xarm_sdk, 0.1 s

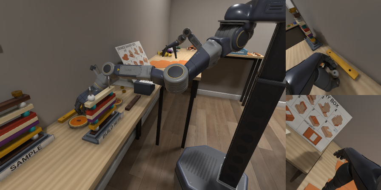R 581 -266 145, 6 0 -100, 93 35 6, 96, tips 15 -12 123, 21 106 124, 4 106 125, -13 107 122, -28 104 102. L 593 612 18, 34 -3 -94, -8 -100 0, 34, tips 15 -22 124, 24 -71 125, 6 -71 125, -10 -40 66, -21 -39 59. Base. Camera 0 954 412, 52 -73 -44, -81 -59 2
right.set_servo_cartesian([581.0, -266.3, 145.0, 176.5, 1.1, 110.4])
right.set_gripper_position(850)
right.move_thumb(15.0, -12.1, 123.1)
right.move_index(21.1, 105.7, 124.2)
right.move_middle(4.0, 106.4, 125.3)
right.move_ring(-12.5, 106.7, 121.6)
right.move_little(-28.1, 104.4, 102.2)
left.set_servo_cartesian([592.9, 611.7, 18.4, 179.9, -19.9, -4.4])
left.set_gripper_position(298)
left.move_thumb(14.7, -22.4, 124.2)
left.move_index(23.6, -71.0, 125.4)
left.move_middle(6.0, -71.2, 125.5)
left.move_ring(-9.7, -39.9, 66.0)
left.move_little(-21.2, -39.0, 59.5)
base.move(0.0, 0.0, 0.0)

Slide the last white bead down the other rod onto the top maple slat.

right.set_servo_cartesian([581.3, -266.1, 144.9, 176.5, 1.0, 110.4])
right.move_thumb(14.9, -12.0, 123.1)
right.move_index(21.1, 105.6, 124.3)
right.move_middle(3.9, 106.3, 125.3)
right.move_ring(-12.6, 106.7, 121.6)
left.set_servo_cartesian([592.7, 611.8, 17.9, 179.8, -19.9, -4.4])
left.set_gripper_position(207)
left.move_thumb(14.7, -30.4, 124.2)
left.move_index(23.6, -63.0, 125.4)
left.move_middle(6.0, -62.2, 125.5)
left.move_ring(-9.8, -39.8, 65.8)
left.move_little(-21.0, -39.0, 59.5)
base.move(0.0, 0.1, 0.0)
